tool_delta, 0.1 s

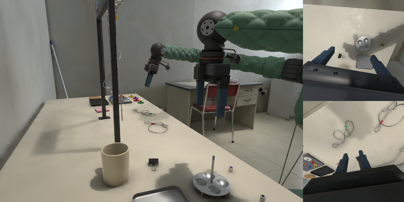R -25 165 1117, -30 95 -11, 19 -6 -98, 33. L 164 140 528, 0 100 0, 19 0 -98, 110. Camera 351, 0 23 97, 100 0 0

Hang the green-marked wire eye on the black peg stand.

R525487548503516503500 L500500500
